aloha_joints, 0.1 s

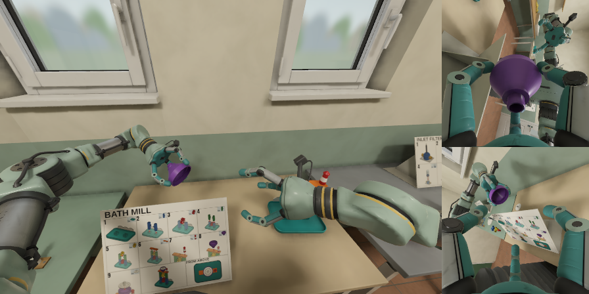R joints 73 49 -61 144 -136 58 14, 411 -17 387, 42 83 -38, -5 -40 -92, 104, tips 0 -60 147, 52 30 146, -52 30 147. L joints 90 50 -93 67 -60 118 -111, 486 227 350, -38 -85 -35, 25 -46 85, 81, tips 0 48 147, 41 -24 146, -43 -25 147. Torso joints 407. Base. Head 10 30. Camera 116 16 687, 85 15 -50, 17 -99 0
[1.567, 0.875, -1.618, 1.165, -1.050, 2.064, -1.929, 0.57, 0.000, 0.048, 0.147, 0.041, -0.024, 0.146, -0.043, -0.025, 0.147, 1.272, 0.863, -1.067, 2.514, -2.378, 1.013, 0.253, 0.73, 0.000, -0.060, 0.147, 0.052, 0.030, 0.146, -0.052, 0.030, 0.147, 0.407, 0.000, 0.000, 0.000, 0.168, 0.518]

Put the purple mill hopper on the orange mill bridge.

[1.440, 0.855, -1.509, 1.321, -0.851, 1.819, -1.862, 0.47, 0.000, 0.035, 0.145, 0.021, -0.014, 0.142, -0.022, -0.016, 0.143, 0.956, 0.845, -1.049, 2.483, -2.695, 0.691, 0.168, 0.73, 0.000, -0.060, 0.147, 0.052, 0.030, 0.146, -0.052, 0.030, 0.147, 0.407, 0.000, 0.000, 0.000, 0.169, 0.518]
